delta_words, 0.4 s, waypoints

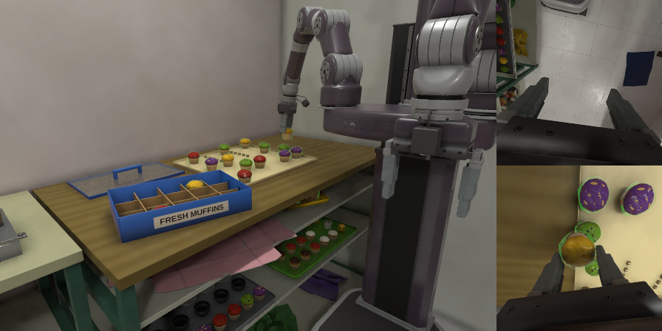R 169 236 1389, -9 99 4, -50 -1 -86, 51. L 269 185 437, 0 100 0, 72 0 -69, 94. Base. Camera 358, 0 28 96, 100 2 0

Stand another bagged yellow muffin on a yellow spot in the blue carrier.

R left 52 up 7 near 139 tipnear 3 ccw 4 tipright 1 close 3 L right 0 tipaway 0 B500500500
